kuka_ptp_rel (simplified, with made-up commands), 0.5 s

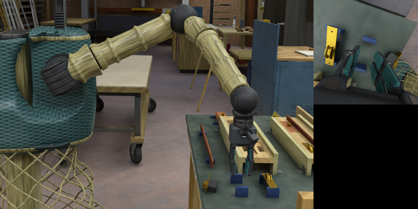R joints 117 -5 -57 97 63 -60 22, 674 -609 82, 1 0 -100, -99 15 -1, 36. Torso joints 595. Base. Camera 228 -1883 619, 12 96 -24, 99 -12 2

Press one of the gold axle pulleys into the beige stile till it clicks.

PTP_REL {A1 0.28, A2 -1.01, A3 -0.48, A4 2.98, A5 -0.24, A6 -0.02, A7 1.18}
GRIP(60.2)
